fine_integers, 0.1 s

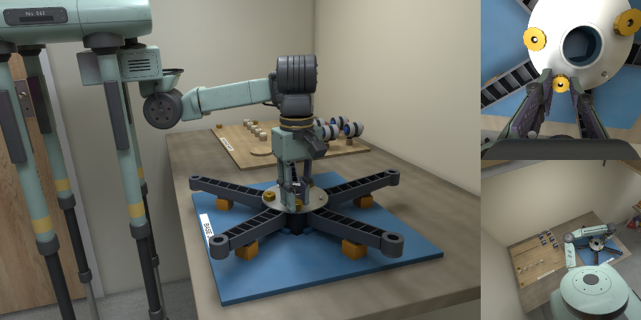R 442 -467 91, 0 1 -100, 99 12 0, 25. Base. Camera 181 -1066 419, 23 91 -35, 96 -26 -6
44197,-46744,9091,-20792,-23478,-114,2503,0,0,0

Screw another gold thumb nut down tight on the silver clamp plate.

44179,-46727,9197,-23505,-20775,-123,2050,-1,2,0
